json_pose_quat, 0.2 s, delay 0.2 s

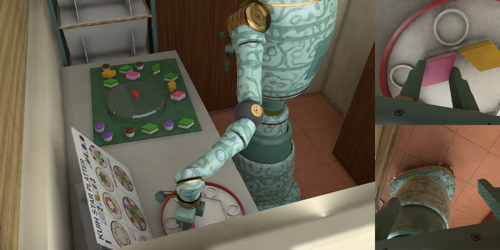R 293 -175 -7, 0 1 -100, 0 -100 -1, 110. L -63 750 34, 0 0 -100, 31 -95 0, 35. Base. Camera -421 1286 1034, 42 -61 -67, -83 -56 0
{"right": {"position": [0.293, -0.175, -0.007], "rotation": [0.006, -1.000, 0.001, -0.002], "gripper": 0.110}, "left": {"position": [-0.063, 0.750, 0.034], "rotation": [0.001, 0.988, 0.155, 0.001], "gripper": 0.035}, "base": [0.000, 0.000, 0.000]}

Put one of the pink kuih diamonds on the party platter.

{"right": {"position": [0.294, -0.175, -0.007]}, "left": {"position": [-0.063, 0.750, 0.033], "gripper": 0.046}}
